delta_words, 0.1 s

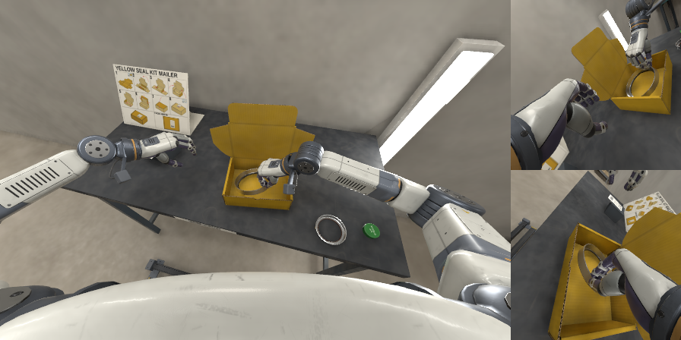R 44 551 335, -1 100 1, -91 -1 42, 0, tips 18 44 124, 21 56 127, 6 53 125, -13 48 121, -27 49 109. L -238 445 378, 35 90 25, -74 43 -52, 46, tips 15 -16 125, 21 -77 125, 4 -77 125, -13 -78 121, -27 -80 109. Base. Head 0 54. Camera 647, 0 81 59, 100 0 0

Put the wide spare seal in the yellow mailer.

R right 5 down 27 near 3 tipaway 0 open 1t491531483i497473486m498489493r500497498l500500500 L right 0t500500500i500500500l500500500 B500500500 E501500
